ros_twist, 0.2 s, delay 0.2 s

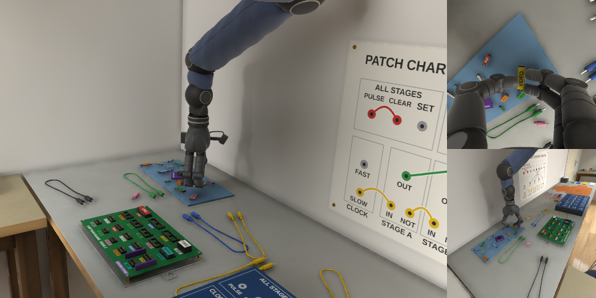R 787 -343 34, 1 0 -100, -100 -5 -1, 9, tips 0 -17 159, 15 14 160, -15 14 160. Camera -346 -635 507, 94 18 -30, 20 -98 4

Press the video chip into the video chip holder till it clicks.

twist: {linear: {x: -0.241, y: -0.008, z: 0.034}, angular: {x: 0.01, y: 0.02, z: -0.65}}
gripper: {position: 0.000}
thumb: {thumb_x: 0.000, thumb_y: 0.000, thumb_z: 0.000}
index: {index_x: 0.000, index_y: 0.000, index_z: 0.000}
middle: {middle_x: 0.000, middle_y: 0.000, middle_z: 0.000}
